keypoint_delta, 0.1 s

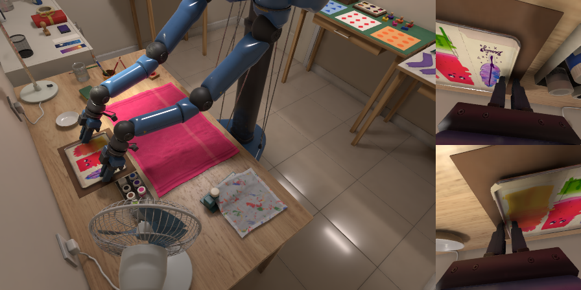R -536 883 755, -44 83 -34, 60 -1 -80, 17. L -396 884 566, -45 83 -33, 60 0 -80, 17. Base. Camera 1656, 4 76 64, 100 -5 0

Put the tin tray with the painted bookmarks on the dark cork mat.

R502490501497501504502501496 L502490502502501496497501504 B500500500
